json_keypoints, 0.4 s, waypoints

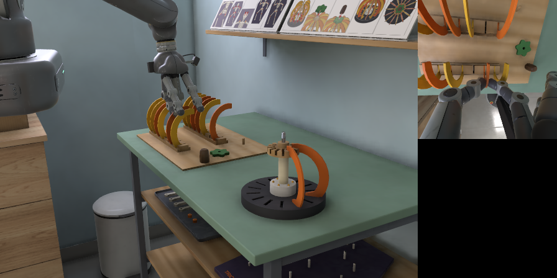R 447 475 124, 6 -10 -99, 21 -97 11, 0, tips 0 -14 175, 30 121 160, 0 9 178, -30 122 160. Base. Camera 232 -800 414, 23 93 -29, 97 -25 -3
{"arm": {"points": [440.4, 487.3, 243.1, 445.3, 484.6, 122.8, 449.4, 465.2, 125.0], "thumb": [0.0, -13.7, 175.5], "index": [30.3, 121.4, 159.9], "middle": [0.0, 9.2, 178.0], "ring": [-30.3, 121.5, 159.9]}, "base": [0.0, 0.0, 0.000]}

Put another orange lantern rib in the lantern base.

{"arm": {"points": [440.3, 486.3, 278.7, 445.3, 484.0, 158.4, 449.6, 464.2, 160.7], "thumb": [0.0, -8.5, 173.2], "index": [30.3, 108.9, 169.4], "middle": [0.0, -0.2, 173.3], "ring": [-30.3, 109.0, 169.6]}}
